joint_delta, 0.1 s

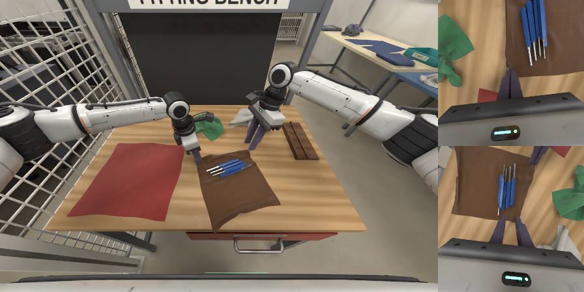R joints 78 29 -76 77 89 -90 -63, 529 -121 947, -7 20 -98, 94 34 0, 27. L joints 82 27 -95 87 85 -74 -10, 507 85 884, 4 -13 -99, -94 -33 0, 2. Torso joints 401. Base. Head 0 49. Camera 148 0 1368, 66 0 -75, 0 -100 0

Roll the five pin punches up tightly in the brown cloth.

R486469483457470517486503 L500500500499500500499499 B500500500 E500500
